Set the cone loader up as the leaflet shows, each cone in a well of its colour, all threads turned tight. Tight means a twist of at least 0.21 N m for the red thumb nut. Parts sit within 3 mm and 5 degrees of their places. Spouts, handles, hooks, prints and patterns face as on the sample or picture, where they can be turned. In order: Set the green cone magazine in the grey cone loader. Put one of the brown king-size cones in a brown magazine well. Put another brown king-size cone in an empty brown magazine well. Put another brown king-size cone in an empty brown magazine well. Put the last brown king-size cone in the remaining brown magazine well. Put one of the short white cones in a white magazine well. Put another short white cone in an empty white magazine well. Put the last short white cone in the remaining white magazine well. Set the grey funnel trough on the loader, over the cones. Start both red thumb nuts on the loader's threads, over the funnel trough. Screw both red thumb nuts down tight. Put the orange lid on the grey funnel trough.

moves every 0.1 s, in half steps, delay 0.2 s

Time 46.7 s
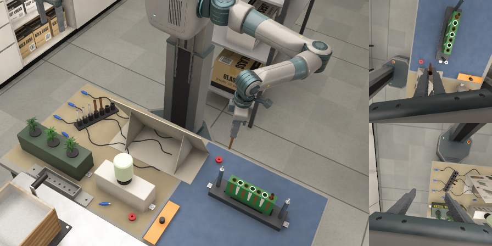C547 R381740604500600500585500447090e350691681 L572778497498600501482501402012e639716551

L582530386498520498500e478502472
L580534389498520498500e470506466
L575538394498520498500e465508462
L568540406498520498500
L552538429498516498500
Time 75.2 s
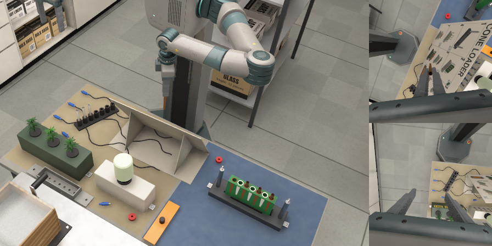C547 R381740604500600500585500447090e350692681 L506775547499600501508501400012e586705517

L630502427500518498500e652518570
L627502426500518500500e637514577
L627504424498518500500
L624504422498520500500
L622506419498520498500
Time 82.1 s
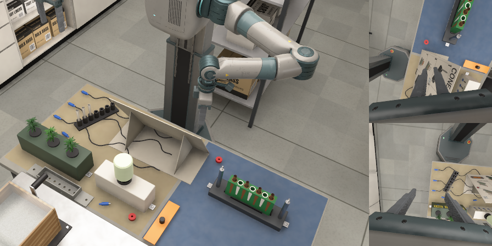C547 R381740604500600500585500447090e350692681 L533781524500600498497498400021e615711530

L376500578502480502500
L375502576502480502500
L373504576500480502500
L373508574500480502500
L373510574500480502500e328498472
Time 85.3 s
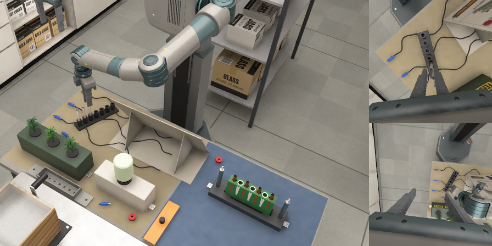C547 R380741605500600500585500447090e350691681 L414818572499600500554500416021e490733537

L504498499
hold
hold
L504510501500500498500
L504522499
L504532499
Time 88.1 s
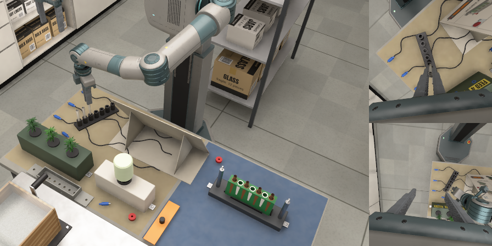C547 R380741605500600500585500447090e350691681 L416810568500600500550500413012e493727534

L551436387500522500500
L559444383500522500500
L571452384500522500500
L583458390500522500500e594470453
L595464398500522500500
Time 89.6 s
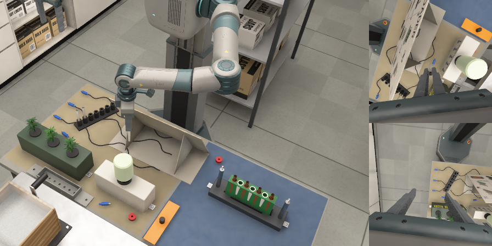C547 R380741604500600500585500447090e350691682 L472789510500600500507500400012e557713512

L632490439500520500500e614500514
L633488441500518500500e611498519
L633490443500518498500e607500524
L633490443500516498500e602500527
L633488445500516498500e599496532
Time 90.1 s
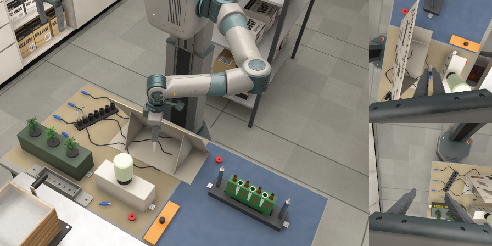C547 R381740604500600500585500447090e350691682 L499787497499600500493500400012e582712516

L633488445500516500500
L634488449500516500500
L634486449500514500500
L637488450500514498500
L637488452500514498500e572496540
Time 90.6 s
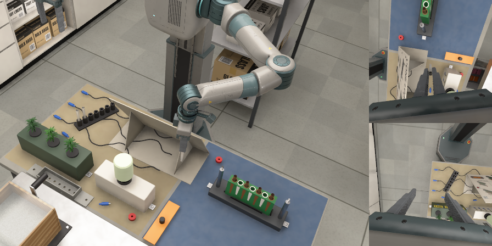C547 R381740604500600500585500447090e350692681 L526785485499600501481500402012e603712523

L635488454500514500500
L636486456500512500500
L636488456500510500500
L638490458500510498500
L638492458498510498500
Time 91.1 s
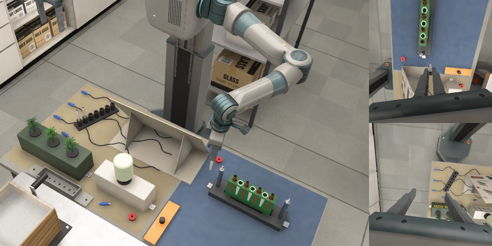C547 R381740604500600500585500447090e350692681 L554783475499600501472501404012e618712532

L638496458498512498500
L637502460498510500500e532500526
L637510460500510500500
L633520463500510498500
L622538468500508498500
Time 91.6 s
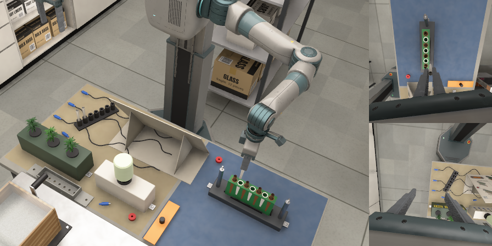C547 R381740604500600500585500447090e350691681 L582783466499600501465501406012e627713539

L605550473498508498500
L574550484
L545540492
L522524499
hold
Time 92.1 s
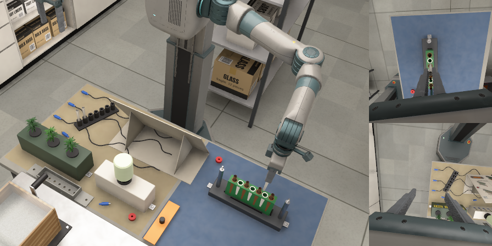C547 R381740604500600500585500447090e350691681 L601792461499600501461501408012e629716541

hold
L498498502
hold
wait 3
L497496505
L495496505
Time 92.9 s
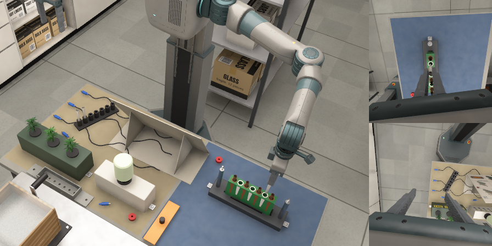C547 R381740604500600500585500447090e350691681 L603794461499600501461500408012e629716541

hold
L497496505
hold
hold
L500498502
L500508502
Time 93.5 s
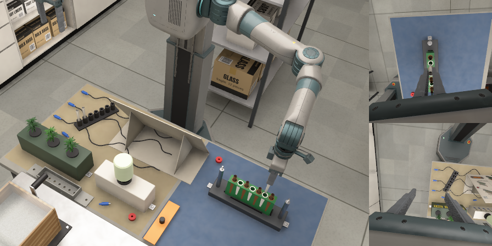C547 R381740604500600500585500447090e350691681 L602793461499600501461500408012e630716541

L500524500498498498500
L500550500
L500574502
L500586502500500500500
L501586504e483518485
L501570504
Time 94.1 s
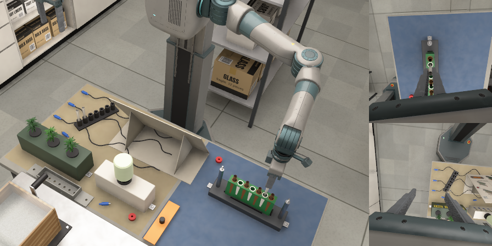C547 R381740604500600500585500447090e350691681 L602802461500600500461500408012e628719540

L501548504
L498524502
hold
hold
hold
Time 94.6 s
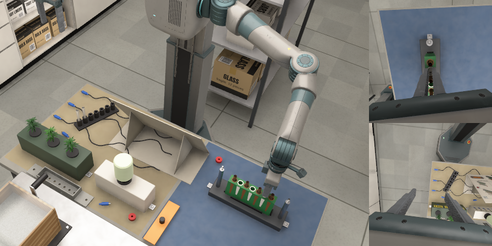C547 R381740604500600500585500447090e350692681 L602814461500600500461500408012e626721539

L501498504
hold
hold
hold
hold
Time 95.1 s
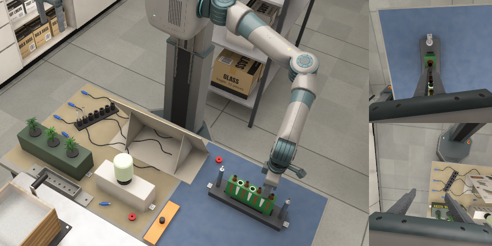C547 R381740604500600500585500447090e350692681 L602815461500600500461500408012e626721539

hold
L500496502500500500509
hold
hold
hold
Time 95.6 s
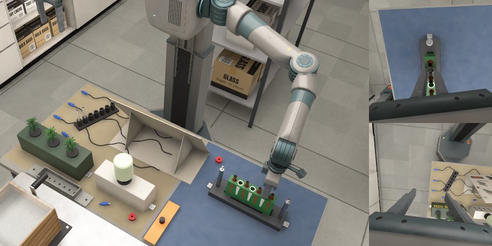C547 R381740604500600500585500447090e350692681 L602815461500600500461500408021e626721539

hold
L501486504
L497470505
L485450507500496500500
L468436511500492500500
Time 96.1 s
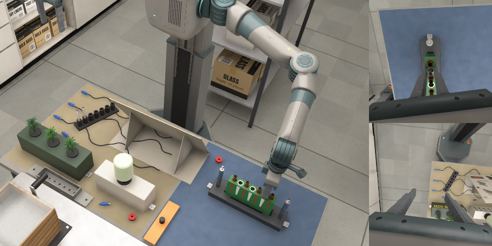C547 R381740604500600500585500447090e350692681 L602813461500600500461500408021e627720539

L435436520500486500500
L404444529500482500500
L379456534500482500500
L369470538500482500500e472490475
L364480542500482500500e462490467
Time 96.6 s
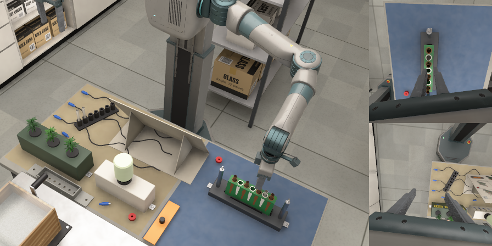C547 R381740604500600500585500447090e350692681 L589802464500600500470500405021e627718539

L362486542500482500500
L363492546500484500500
L363494546500484500500
L365496547500484502500
L366496551502482502500e435498457
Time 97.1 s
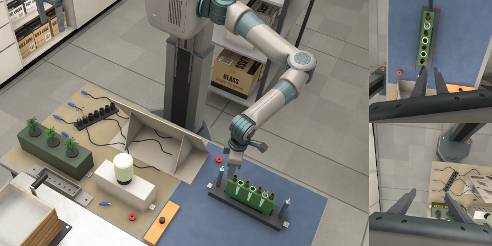C547 R381740604500600500585500447090e350691681 L561800473501600499482499402021e619717533

L366498553502482502500
L364498554500484500500
L367498555500484500500
L367500557500484500500
L367500557500482502500e407500459
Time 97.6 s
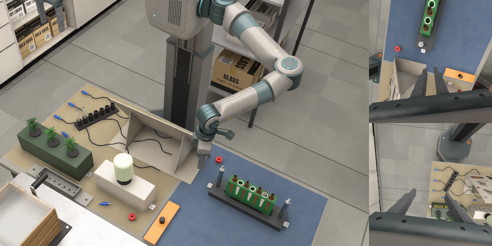C547 R381740604500600500585500447090e350691681 L533800483501600500494500400021e605717524

L369502557500482502500
L369502559500484502500
L369502559500484500500
L370502561500484500500
L370504561500484500500e380510475
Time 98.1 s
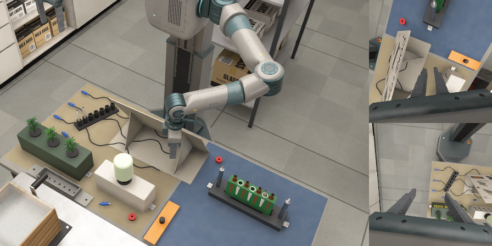C547 R381740604500600500585500447090e350691681 L506800494500600500506500400021e586718517

L370504563500484502500e383506480
L371504565500482502500e378508485
L373506566500482502500e373506490
L374506568500482502500e374508496
L376506570500484502500e374512503
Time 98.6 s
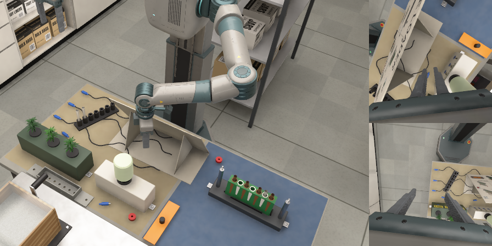C547 R381741604500600500585500447090e350691681 L479802506501600500518500402021e562719513

L376506572500484500500
L379508575500484500500
L382510579500482500500
L385512584500482502500
L388514588500482502500e380518534
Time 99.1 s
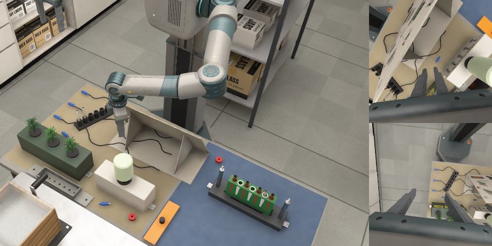C547 R380740604500600500585500447090e350691681 L453804521501600500530500405021e536722514

L395516592498484502500e385514537
L400518597498484502500e386516543
L406522604498484502500e390524548
L411522609500482502500e393528554
L416528612500482502500e396530559
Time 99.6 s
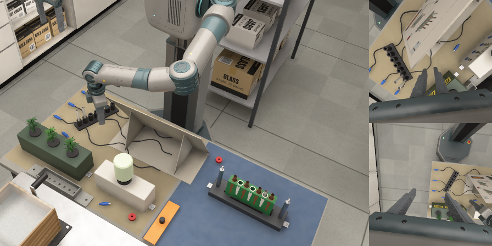C547 R380741605500600500585500447090e350691681 L431807540501600500541500409021e513725522

L420532611500484502500e401530562
L424536602500484502500
L432538592500486502500
L447534569500490500500
L465526546500494500500
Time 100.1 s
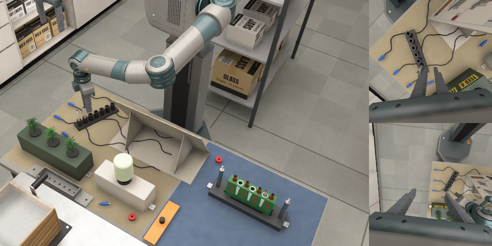C547 R380741605500600500585500447090e350691681 L414815561500600500552500414021e493731534

L483516524
L494506510500498502500
hold
L502498502
L502498502
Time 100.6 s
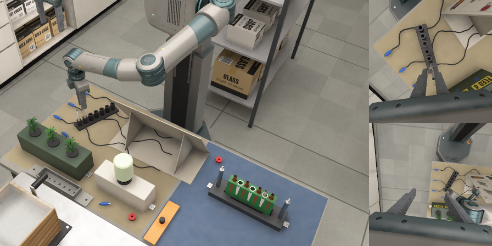C547 R380740604500600500585500447090e350691681 L409818567500600501554500416021e488734539

hold
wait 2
L504498499
L505500497
hold
L504498499
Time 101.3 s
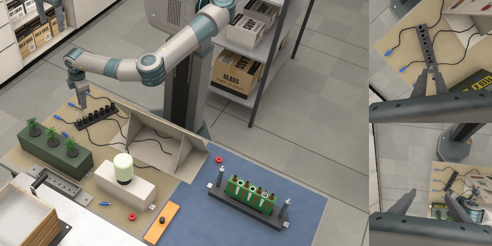C547 R380741605500600500585500447090e350691681 L409818567500600501554500416021e488734539

hold
hold
L502510500498500500500
L502522500
L502532500
L502532500
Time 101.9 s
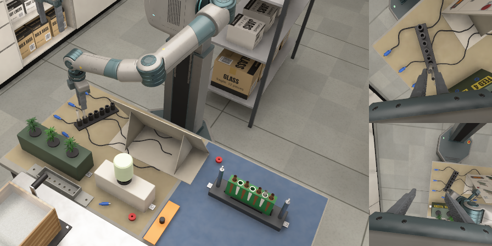C547 R380741605500600500585500447090e350691681 L409820566500600500554500416021e488735539

L504524501
hold
hold
L502498500500500500497
hold
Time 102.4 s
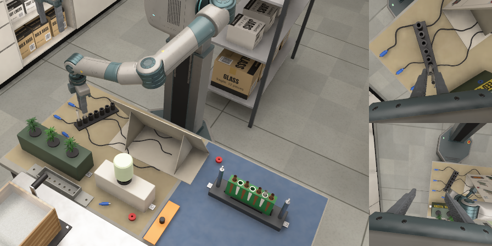C547 R380741605500600500585500447090e350691681 L409825566500600500554500416021e488738540

L502498500500500500497
hold
L504498501500500500497
hold
L502498502500500500497
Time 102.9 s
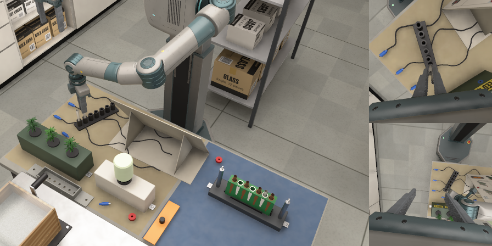C547 R380741605500600500585500447090e350691681 L409825566500600500554500416012e488738540

hold
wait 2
L502484502
L504470501e497480497
L504452499e497470495
L505442497e498464492
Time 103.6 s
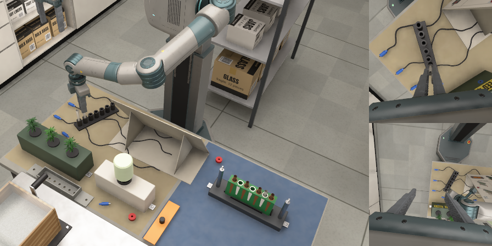C547 R380741605500600500585500447090e350691681 L409824567501600500554500416012e488737540

L514440487500502500500
L527444472500506500500
L548446447500510500500
L566448425500514500500
L578446407500518500500e583464439
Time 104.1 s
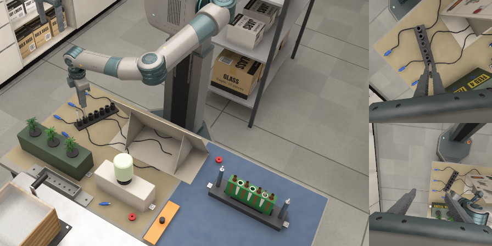C547 R380741605500600500585500447090e350691681 L411813564500600500553500415012e492730535

L585448400500518500500e593462439
L590450397500520500500e598462442
L593454398502520500500
L597458401500520500500
L605462406500520500500
